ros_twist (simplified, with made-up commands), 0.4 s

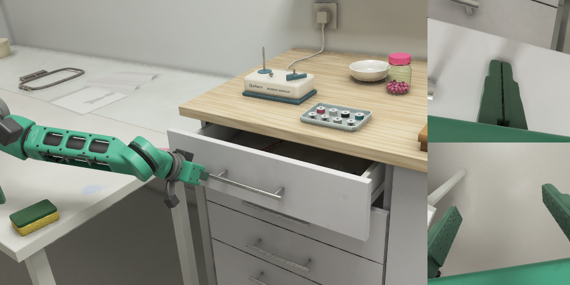R 402 16 1021, 0 2 -100, 74 -67 -2, 104. L 285 581 762, 0 80 -59, -100 0 0, 0. Camera 996 -163 1352, -60 67 -44, 77 63 -10

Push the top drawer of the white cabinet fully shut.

right_twist: {linear: {x: 0.000, y: 0.000, z: 0.000}, angular: {x: 0.00, y: 0.00, z: 0.00}}
right_gripper: {position: 0.104}
left_twist: {linear: {x: 0.000, y: 0.167, z: 0.000}, angular: {x: 0.09, y: 0.00, z: 0.00}}
left_gripper: {position: 0.000}
